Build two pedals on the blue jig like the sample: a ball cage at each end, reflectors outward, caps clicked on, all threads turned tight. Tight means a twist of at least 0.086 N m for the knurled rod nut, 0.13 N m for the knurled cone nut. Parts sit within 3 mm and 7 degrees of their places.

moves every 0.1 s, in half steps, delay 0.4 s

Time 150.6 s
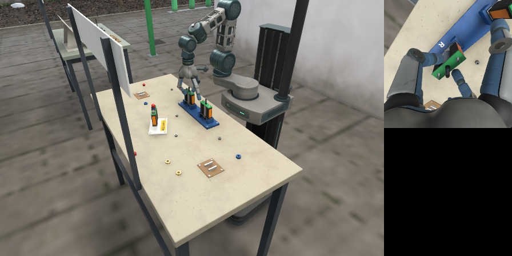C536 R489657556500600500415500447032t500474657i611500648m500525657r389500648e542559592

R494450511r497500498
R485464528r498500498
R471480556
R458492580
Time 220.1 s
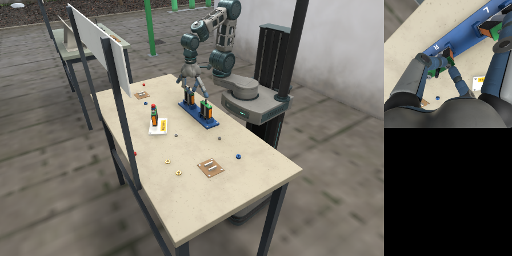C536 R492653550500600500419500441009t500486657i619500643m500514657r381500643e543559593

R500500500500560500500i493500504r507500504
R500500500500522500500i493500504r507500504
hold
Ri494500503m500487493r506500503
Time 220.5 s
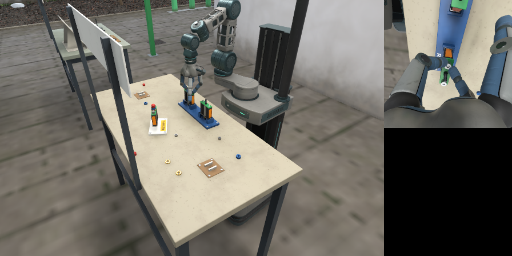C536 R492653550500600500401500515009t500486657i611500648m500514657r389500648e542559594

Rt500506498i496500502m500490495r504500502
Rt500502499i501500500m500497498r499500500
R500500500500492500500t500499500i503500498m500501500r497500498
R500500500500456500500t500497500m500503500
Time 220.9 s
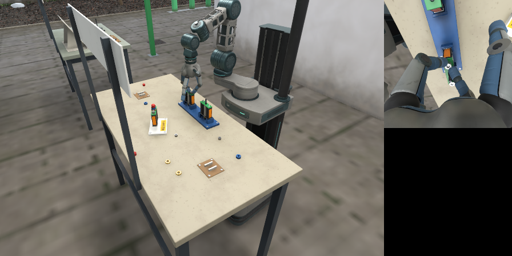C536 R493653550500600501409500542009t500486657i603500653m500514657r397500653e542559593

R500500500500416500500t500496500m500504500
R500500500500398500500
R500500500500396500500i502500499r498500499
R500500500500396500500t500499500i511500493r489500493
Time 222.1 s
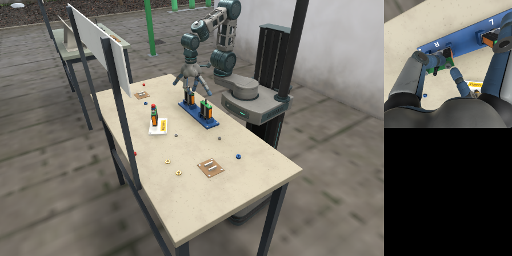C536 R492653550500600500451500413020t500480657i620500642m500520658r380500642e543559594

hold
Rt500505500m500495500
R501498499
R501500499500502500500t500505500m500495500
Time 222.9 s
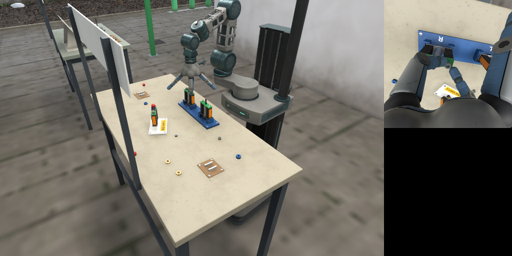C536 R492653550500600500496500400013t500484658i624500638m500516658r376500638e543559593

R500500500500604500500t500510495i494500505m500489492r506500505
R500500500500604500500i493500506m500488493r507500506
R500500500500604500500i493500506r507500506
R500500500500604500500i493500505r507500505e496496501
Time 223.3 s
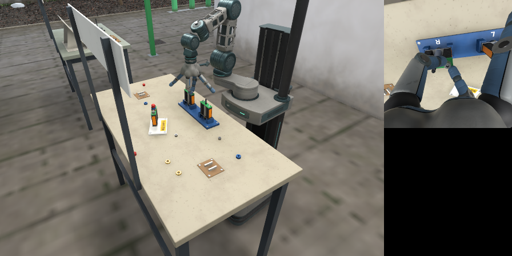C536 R492653550500600500447500415011t500485658i624500639m500514658r376500639e543559593

R500498500500604500500i493500505r507500505
R500498500500604500500i493500505r507500505
R500500497500596500500i493500505m500487494r507500505
R500500497500560500500i493500505r507500505
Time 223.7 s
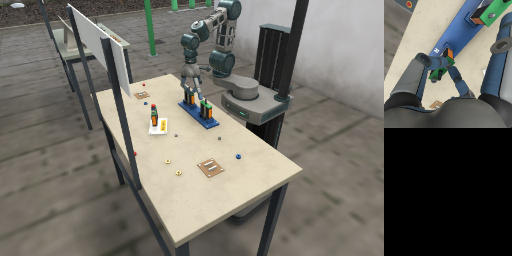C536 R492653550500600500405500467009t500486657i617500644m500514657r383500644e543560593

R500498500499522501500
hold
Rt500507497i501500499m500487493r499500499
Rt500506498m500490495
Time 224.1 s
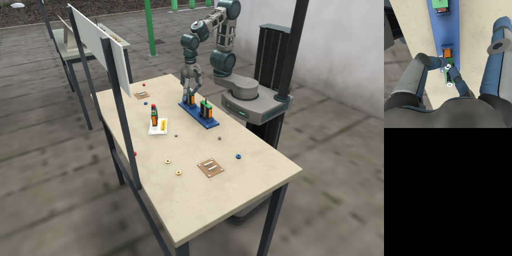C536 R492653550500600500408500540009t500486657i608500651m500515658r392500651e542559593

Rt500502499i501500499m500497498r499500499
R500500500500492500500t500499500i500500501m500501500r500500501
R500500500500456500500t500497499m500503500
R500500500500418500500t500495500m500504500
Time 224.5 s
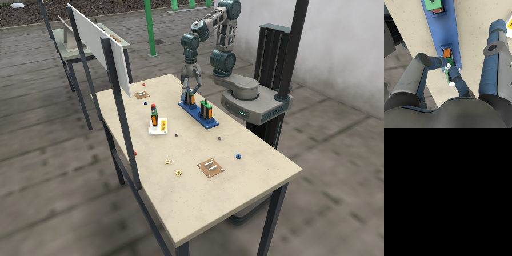C536 R492653550500600500409500541009t500486657i606500652m500514658r394500652e543559593

R500500500500398500500
R500500500501396499500t500498500i501500500m500503500r499500500
R500500500501396499500i507500495r493500495
R500500500500396500500i513500490r487500490
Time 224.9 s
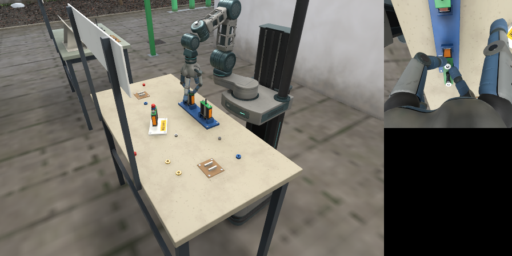C536 R492653550500600500402500520014t500484657i606500652m500517658r394500652e543559594

R500500500500396500500
R500500500500396500500i507500494r493500494
R501500499500396500500t500499501i506500495r494500495
R500500500500402500500i506500495r494500495
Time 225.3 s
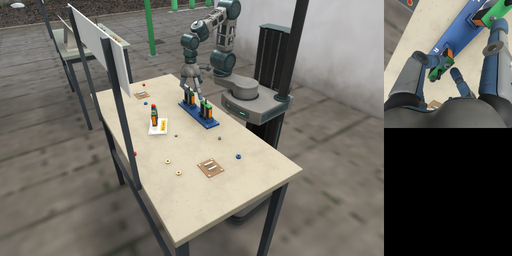C536 R492653550500600500422500438020t500481657i611500649m500520658r389500649e543559593

R500500500500438500500t500499500
Ri503500497r497500497
hold
Ri501500499
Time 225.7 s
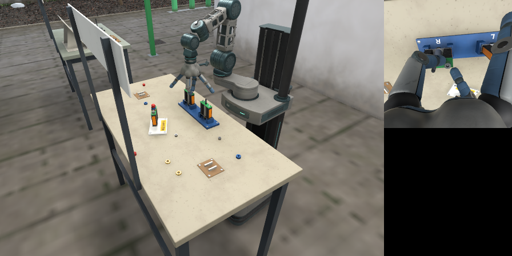C536 R493653550500600500478500402021t500480657i619500642m500520658r381500642e543559593

Rt500504500m500494499
hold
R501500501t500504500
Rt500504500m500495500
R500500500500508500500t500505500m500501500
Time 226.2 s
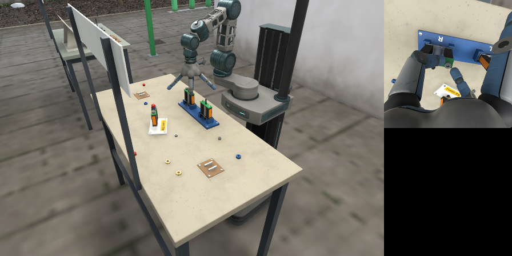C536 R492653550500600500496500400021t500480657i623500639m500520658r377500639e543559593

R500500500500544500500t500501499m500497498
R500500500500584500500t500504497i498500502m500492495r502500501
R500500500500602500500t500506495i494500505m500487493r506500505
R500500500500604500500i493500506r507500506
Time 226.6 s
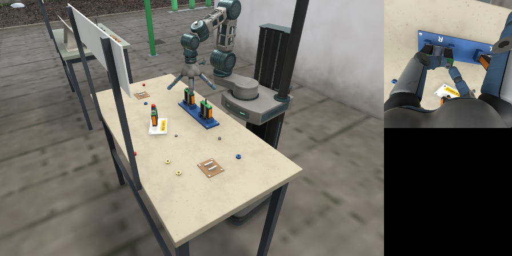C536 R493653550500600500496500400012t500484657i624500638m500515657r376500639e543559593

R500500500500604500500t500506497i493500506m500489495r507500505
R500500500500604500500i493500505r507500505e496498501
R500498500500604500500i493500505r507500505
R501498501500604500500i493500505r507500505
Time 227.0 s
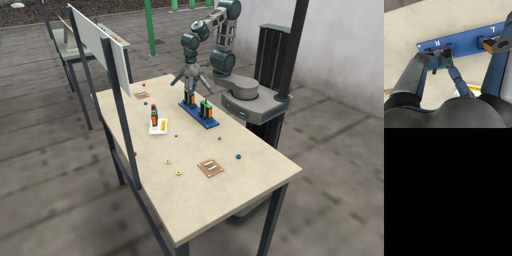C536 R493653550500600500447500415010t500485657i622500640m500514657r378500640e543559593

R501500499500604500500i493500505r507500505
R501500499500596500500i493500505r507500504
R500500500500560500500m500489494r507500504
Ri498500501r508500504
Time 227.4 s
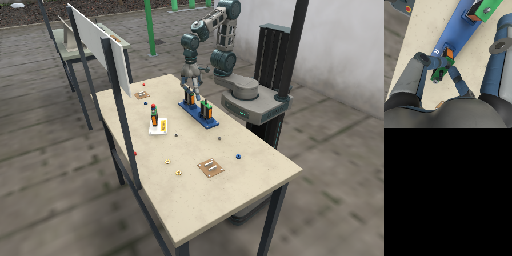C536 R493653550500600500403500477009t500485656i613500647m500514657r387500646e543559594

Ri502500498r508500504
hold
Rt500504498i501500500m500492496r502500501
Rt500501500i499500501m500497499r498500499
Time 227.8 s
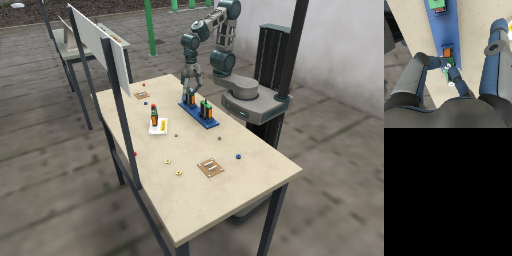C536 R493653550500600500408500540009t500485656i606500652m500514657r395500652e543559593

R501500499500492500500t500499500i498500502m500501500r496500498
R501500499500456500500t500497500m500503500
R500500500500418500500r498500499
R500500500500400500500
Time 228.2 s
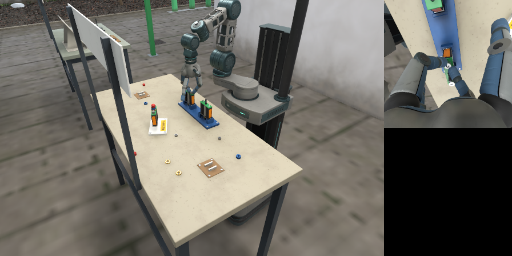C536 R492653550500600500409500541009t500485656i607500651m500514657r402500655e543559593

R500500500500396500500
R500500500500396500500i506500496m500502500r492500496
R500498500500396500500t500499500i510500493m500503500r485500491
R500498500500396500500t500499501i509500494r483500489
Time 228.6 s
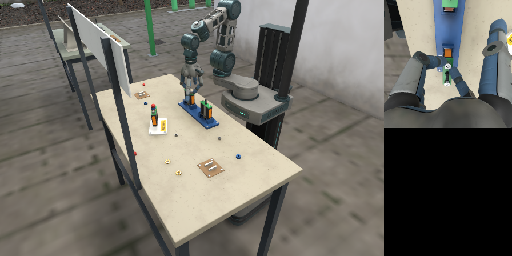C536 R493653550500600500401500510015t500483656i606500652m500517657r398500654e543559593

R500500500500396500500t500498501i512500491r488500491
R500500500501396499500i509500492r491500493
R500500500501404499500i509500493r494500495
R500500500500440500500
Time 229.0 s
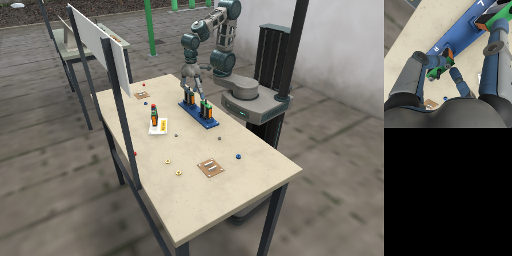C536 R493652550500600500428500430018t500482656i611500649m500519657r389500649e543559594

R500500500500478500500i503500497r497500497
R500500500
hold
Rt500505500m500496500
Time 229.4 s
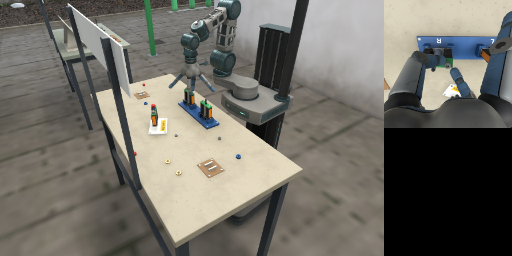C536 R493652550500600500486500401020t500480657i621500641m500520657r379500641e543559593

hold
Rt500505500
R500500500500502500500t500505500m500496501
R500500500500510500500t500500499m500496501
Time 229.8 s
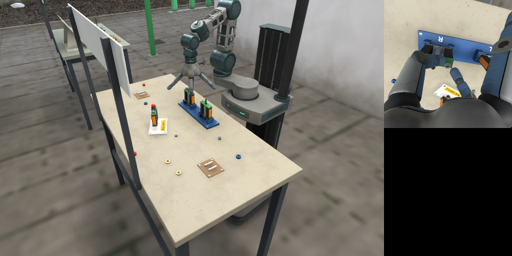C536 R493653550500600500496500400020t500480657i624500638m500520657r376500638e543559593

R500500500500544500500t500500499m500496500
R500500500500582500500t500504498m500496497
R500500500501600501500t500508497i497500502m500492495r503500502
R500500500501604501500t500511496i493500506m500488493r507500506
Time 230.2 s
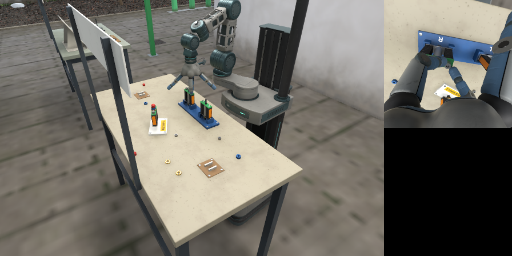C536 R493652550500600500494500400011t500485658i624500638m500516658r376500638e543559593

R500500500500604500500t500509496m500488493e497496503
R500500500500604500500i493500505m500487493r507500505
R500500500499604501500i493500505r507500505
R499502499499604501500i493500505r507500505
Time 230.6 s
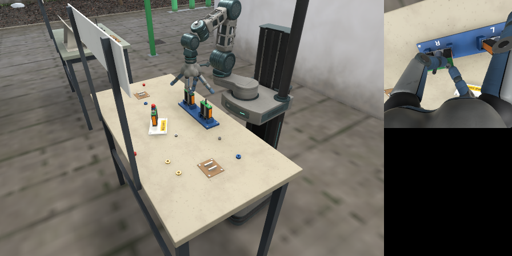C536 R493652550500600500447500415010t500485657i623500639m500515658r376500639e543559593

R500500500500604500500i493500505r507500505
R499500501499596499500i493500505r507500505
R499502499500560500500i493500504r507500504
R500500500500522500500i493500504r507500504
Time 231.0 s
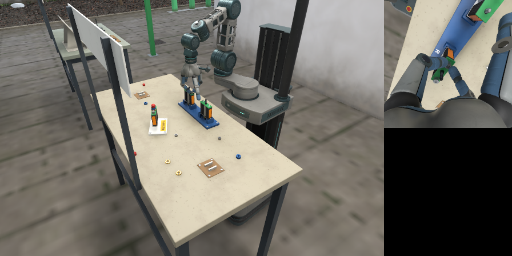C536 R493652550500600501403500477009t500487657i615500645m500515657r385500645e543559594

Ri493500504r507500504
Ri493500503r507500504
Rt500506497i496500502m500491495r504500502
Rt500502499i501500499m500497498r499500499
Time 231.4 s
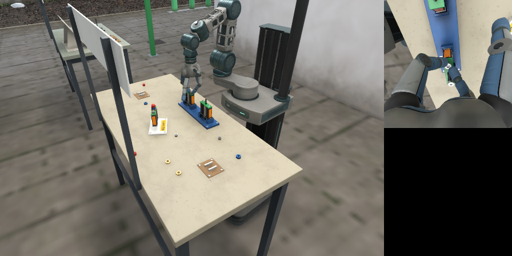C536 R492653550500600500408500540009t500487657i607500651m500515657r393500651e543559593

R500502500500492500500t500499500i505500498m500501500r496500497
R500500500500456500500t500497500m500503500
R500500500500418500500t500495500m500504500
R500500500500400500500
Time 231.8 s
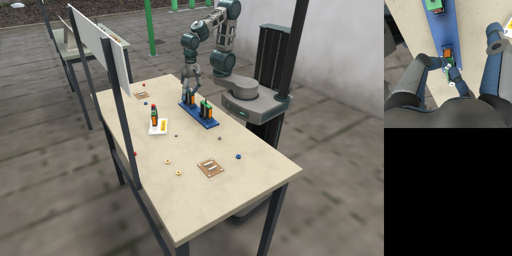C536 R493652550500600500409500541009t500487657i599500655m500515657r400500655e543559593

R500500500500396500500i504500498r496500498
R500500500500394500500i511500493r488500493
R500500500500396500500t500499500i512500492r488500493
R500500500500396500500i509500493r489500492
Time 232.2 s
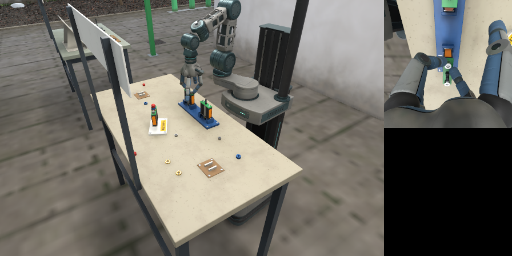C536 R493653550500600500400500501016t500483657i604500653m500518657r397500652e543559593

R500500500500396500500i507500495r490500492
R500500500500396500500i507500494r491500493
R500500500500404500500i507500494r494500496
R500500500500440500500i505500495r496500497
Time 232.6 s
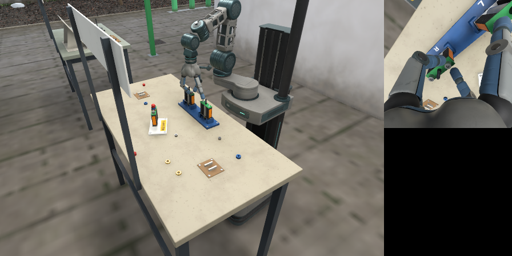C536 R493653550500600500422500438020t500481657i612500648m500519657r388500648e543559593

R500500500500478500500
hold
hold
Rt500505500m500495500
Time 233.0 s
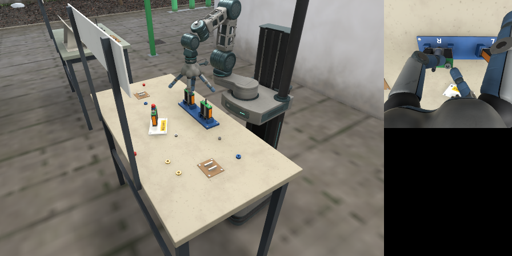C536 R493653550500600500492500400020t500480657i622500640m500520657r377500639e543559593

R499500499
R497500500500502500500t500505500
R499500501500510500500t500505500m500495500
R500500500500544500500t500501500m500499500
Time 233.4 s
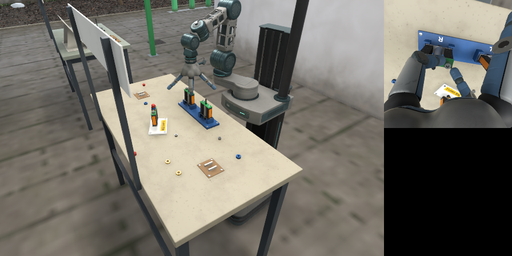C536 R493653550500600500496500400020t500480657i624500639m500519657r376500638e543559593

R500500500500582500500t500503498m500494497r501500501
R500500500500600500500t500506496i496500503m500489494r504500504
R500500500500604500500t500508495i493500506m500487493r507500506
R500500500500604500500r507500506
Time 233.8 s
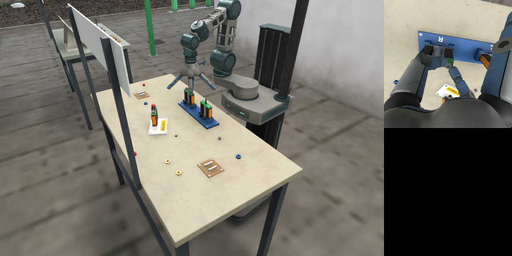C536 R492653550500600500489500401011t500485658i624500639m500516658r376500638e543559593

R500500500500604500500i493500505r507500506e494496503
R500500500500604500500i493500505r507500505
R501500501500604500500i493500505r507500505
R500500497500604500500t500508497i493500505r506500505
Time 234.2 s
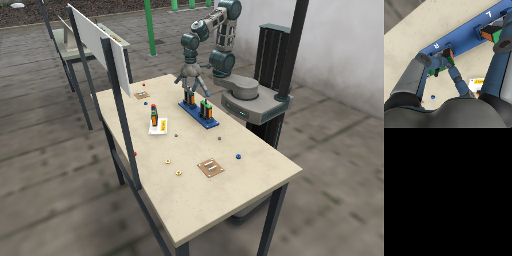C536 R492653550500600500419500442009t500486657i618500643m500514657r381500643e543560593

R499500499500596500500i493500505r507500505
R500500500499560501500i493500504r506500504
R500500500500522500500i493500504r501500501
hold
